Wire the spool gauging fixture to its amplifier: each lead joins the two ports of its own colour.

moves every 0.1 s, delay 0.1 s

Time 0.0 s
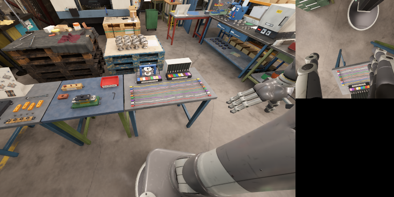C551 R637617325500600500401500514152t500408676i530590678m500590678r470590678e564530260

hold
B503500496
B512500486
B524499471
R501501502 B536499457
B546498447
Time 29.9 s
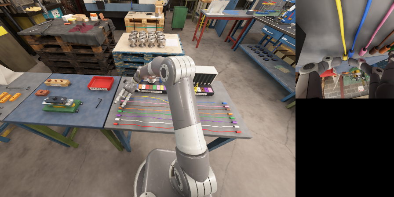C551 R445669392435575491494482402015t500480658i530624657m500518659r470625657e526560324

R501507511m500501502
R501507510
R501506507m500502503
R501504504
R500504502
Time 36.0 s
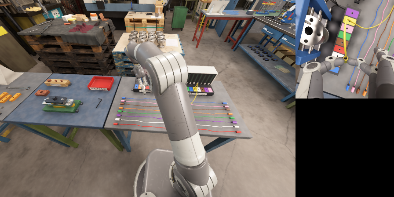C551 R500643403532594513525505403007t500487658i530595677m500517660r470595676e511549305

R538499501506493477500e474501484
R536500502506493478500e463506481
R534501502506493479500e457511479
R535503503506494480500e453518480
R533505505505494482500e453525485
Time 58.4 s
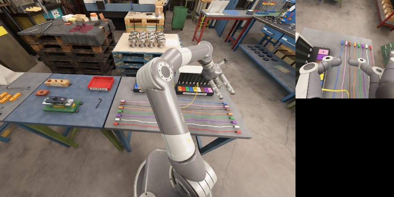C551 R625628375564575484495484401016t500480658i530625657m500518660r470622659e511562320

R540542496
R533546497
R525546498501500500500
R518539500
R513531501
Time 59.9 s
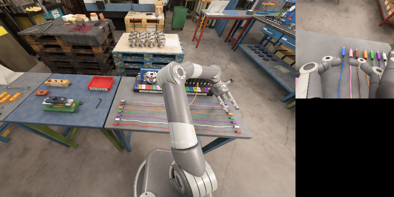C551 R648660373563575483493483402016t500480658i530625657m500518660r470622659e525575335

R512511498
R512513498
R512515498499500500500
R509515499
R505514500
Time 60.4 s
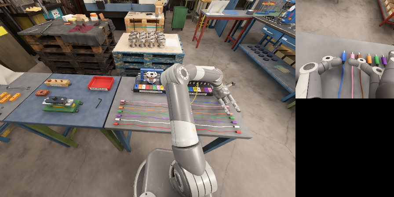C551 R655668372563575482493482402016t500480658i530625657m500518660r470622659e531580339

R502511501
R501508502
R500505503e503501501
R500503503
R500503502
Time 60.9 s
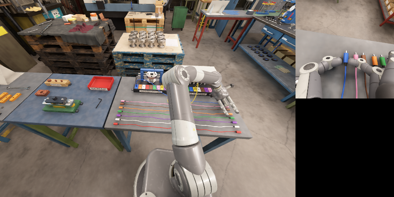C551 R656671373563575482493482402015t500481657i530625657m500519660r470622659e532582340

hold
Rt500498501
Rt500497501
Rt500500501r500502498
Rt500503501
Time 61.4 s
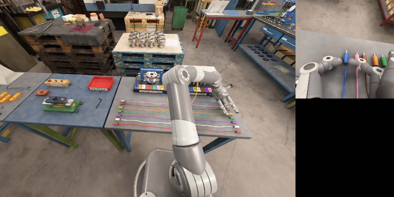C551 R656672373563575482493483402015t500481657i530625657m500519660r470622659e533582340

hold
Rt500504501r500503497
hold
Rt500503500
Rt500503500
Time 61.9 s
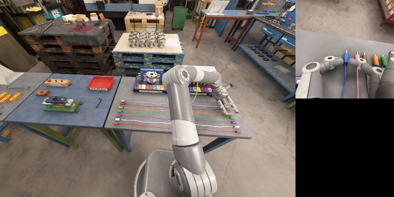C551 R656672374563575482493483402010t500485657i530625657m500519660r470621661e533582340

Rt500503500
Rt500503500
Rt500500501
Rt500504497i500497502m500489495r500503498
Rt500512491i500493506m500475485r500499500
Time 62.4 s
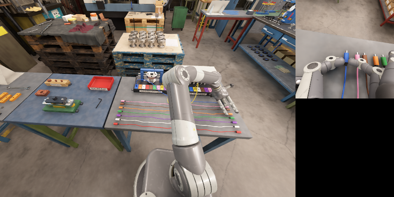C551 R656672374563575482493483402008t500488658i530624657m500519660r470621660e533582340

Rt500520485i500492506m500465475r500495504
R500500499i500492506r500492506
R500499499t500521484i500492506m500465474r500492506
R499495499t500521484i500492505m500465475r500492506
R497489500t500519487i500492505m500469479r500492505
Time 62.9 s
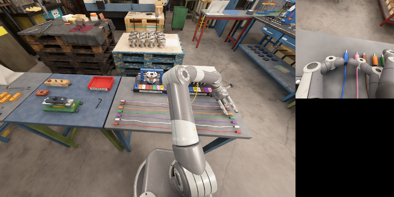C551 R655671373563575482493482402007t500487658i530612667m500518660r470612667e532582340

R495484500t500516489i500492505m500473483r500492505
R494481500t500513492i500492505m500478487r500492505
R493481501t500511493i500492505m500481490r500492505
R493482501i500491504r500491504
R494487501i500491504r500495502
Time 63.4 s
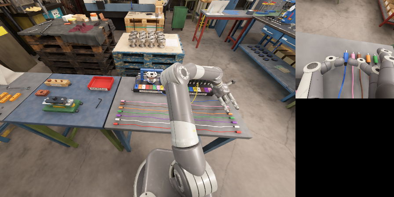C551 R652662374563575482493482402007t500487658i530601673m500518660r470601674e530578337

R496492500
R498496500i500498501r500497501
hold
hold
hold
R497495501502501502500
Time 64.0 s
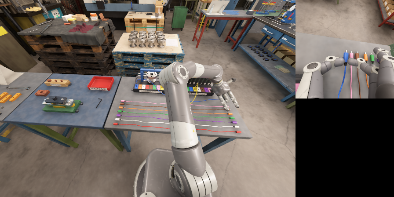C551 R651659374563575482493482402007t500487658i530594676m500517661r470594676e528576336

R494488502503503504500
R491478504505504508500
R487471506507506511500
R483461507509508515500t500512492m500480488
R479455509511510518500t500514490m500476485
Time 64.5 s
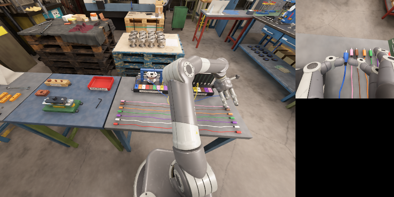C551 R645649376551585485487490401007t500487658i530594676m500517661r470594676e533564329

R478454510512511520500t500516489m500473482
R478457511513510520500t500519487m500470479
R476464514513510521500t500521485m500467476
R475471515513511521500t500522483m500464473
R475479517513511520500
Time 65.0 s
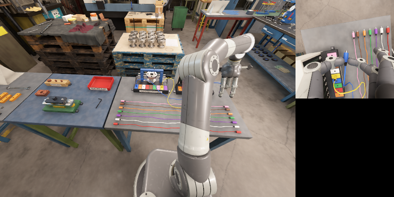C551 R632626383516599500469505405007t500487658i530594676m500518661r470594676e546553320

R474486518513510521500m500464472
R473491519513510521500
R474494520512511520500
R473496520513511520500
R473496520513510521500
